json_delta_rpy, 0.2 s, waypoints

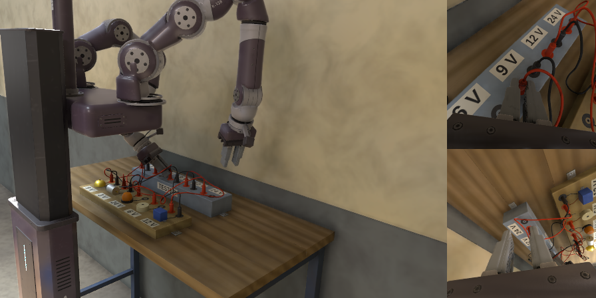R 287 -313 1038, 13 36 -93, -94 33 -1, 27. L 317 32 906, 38 -62 -69, -86 -51 -2, 11. Base. Camera -512 -1049 1348, 70 67 -25, 70 -71 5

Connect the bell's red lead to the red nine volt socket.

{"right": {"position": {"x": 0.2, "y": 0.1, "z": -0.1}, "rotation": {"roll": -0.1, "pitch": 0.0, "yaw": 0.0}}, "left": {"position": {"x": 0.0, "y": 0.9, "z": -9.5}, "rotation": {"roll": 0.7, "pitch": 0.5, "yaw": 0.1}, "grip": 0.00}}
